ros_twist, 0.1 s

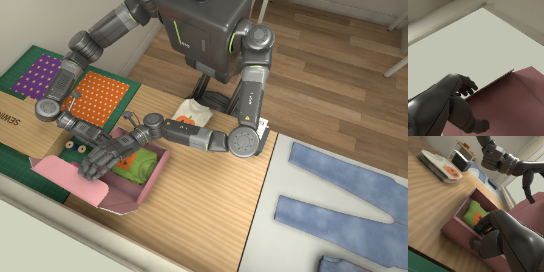R 565 -138 55, 1 23 -97, -18 96 22, 6, tips 16 39 123, 21 60 125, 4 60 125, -13 59 122, -28 59 109. L 652 24 243, 95 -9 -30, -30 3 -95, 68, tips 15 -4 125, 21 -89 126, 4 -86 126, -13 -90 122, -27 -90 109. Base. Camera 565 353 779, -30 -21 -93, -54 84 -1

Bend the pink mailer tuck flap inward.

right_twist: {linear: {x: 0.000, y: 0.000, z: 0.000}, angular: {x: 0.00, y: 0.00, z: 0.00}}
right_gripper: {position: 0.000}
right_thumb: {thumb_x: 0.000, thumb_y: 0.000, thumb_z: 0.000}
right_index: {index_x: 0.000, index_y: 0.000, index_z: 0.000}
right_middle: {middle_x: 0.000, middle_y: 0.000, middle_z: 0.000}
right_ring: {ring_x: 0.000, ring_y: 0.000, ring_z: 0.000}
right_little: {little_x: 0.000, little_y: 0.000, little_z: 0.000}
left_twist: {linear: {x: -0.009, y: -0.003, z: 0.056}, angular: {x: -0.03, y: -0.06, z: 0.00}}
left_gripper: {position: 0.070}
left_thumb: {thumb_x: 0.000, thumb_y: 0.021, thumb_z: 0.000}
left_index: {index_x: 0.000, index_y: -0.026, index_z: 0.000}
left_middle: {middle_x: 0.000, middle_y: -0.023, middle_z: -0.002}
left_ring: {ring_x: -0.001, ring_y: -0.021, ring_z: 0.000}
left_little: {little_x: 0.004, little_y: -0.012, little_z: -0.010}
cmd_vel: {linear: {x: 0.000, y: 0.000}, angular: {z: 0.00}}
